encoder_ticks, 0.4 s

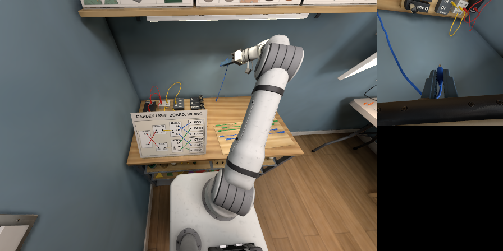R joints 26 43 68 60 72 -68, 759 -135 368, 47 69 -55, -50 72 49, 11. Torso joints 520. Base. Camera -3 145 772, 59 -4 -80, -7 -100 0
2343,2539,2816,2736,2869,1274,11,520,0,0,2048

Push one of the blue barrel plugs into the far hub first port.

2448,2590,2685,2730,2995,1355,0,520,0,0,2048
